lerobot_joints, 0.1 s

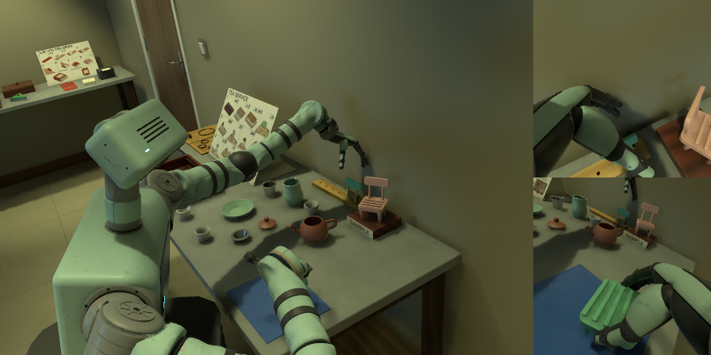R joints 73 34 -64 123 68 -72 92, 373 96 74, -29 37 -88, 78 62 0, 65, tips 13 2 105, 17 78 105, 3 79 105. L joints 64 59 6 43 90 -98 46, 649 517 147, 5 -55 -84, -89 -41 22, 81, tips 13 11 103, 18 -88 105, 5 -81 108. Torso joints 163. Base. Camera 334 -787 802, 3 89 -45, 99 -10 -14
{"right_j1.pos": 72.8, "right_j2.pos": 34.3, "right_j3.pos": -64.2, "right_j4.pos": 123.0, "right_j5.pos": 67.8, "right_j6.pos": -72.2, "right_j7.pos": 92.5, "right_grip.pos": 80, "right_thumb_x.pos": 12.8, "right_thumb_y.pos": 1.6, "right_thumb_z.pos": 104.6, "right_index_x.pos": 17.5, "right_index_y.pos": 78.3, "right_index_z.pos": 105.4, "right_middle_x.pos": 3.3, "right_middle_y.pos": 79.1, "right_middle_z.pos": 105.4, "left_j1.pos": 63.8, "left_j2.pos": 58.5, "left_j3.pos": 5.9, "left_j4.pos": 42.7, "left_j5.pos": 90.2, "left_j6.pos": -98.1, "left_j7.pos": 45.8, "left_grip.pos": 100, "left_thumb_x.pos": 13.0, "left_thumb_y.pos": 10.6, "left_thumb_z.pos": 103.2, "left_index_x.pos": 17.7, "left_index_y.pos": -87.9, "left_index_z.pos": 104.7, "left_middle_x.pos": 4.9, "left_middle_y.pos": -80.8, "left_middle_z.pos": 107.7, "t1.pos": 163.2, "forward.pos": 0.0, "left.pos": 0.0, "turn_left.pos": 0.0}

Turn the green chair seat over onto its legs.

{"right_j1.pos": 72.3, "right_j2.pos": 33.8, "right_j3.pos": -64.5, "right_j4.pos": 121.2, "right_j5.pos": 67.6, "right_j6.pos": -71.0, "right_j7.pos": 90.8, "right_grip.pos": 62, "right_thumb_x.pos": 13.8, "right_thumb_y.pos": 24.3, "right_thumb_z.pos": 103.4, "right_index_x.pos": 17.0, "right_index_y.pos": 62.6, "right_index_z.pos": 105.5, "right_middle_x.pos": 3.5, "right_middle_y.pos": 72.0, "right_middle_z.pos": 105.2, "left_j1.pos": 71.4, "left_j2.pos": 57.5, "left_j3.pos": 3.4, "left_j4.pos": 25.6, "left_j5.pos": 83.7, "left_j6.pos": -89.4, "left_j7.pos": 31.6, "left_grip.pos": 100, "left_thumb_x.pos": 12.1, "left_thumb_y.pos": 10.8, "left_thumb_z.pos": 103.6, "left_index_x.pos": 17.7, "left_index_y.pos": -89.0, "left_index_z.pos": 104.6, "left_middle_x.pos": 3.4, "left_middle_y.pos": -91.8, "left_middle_z.pos": 104.7, "t1.pos": 163.0, "forward.pos": -0.2, "left.pos": -0.2, "turn_left.pos": 0.0}
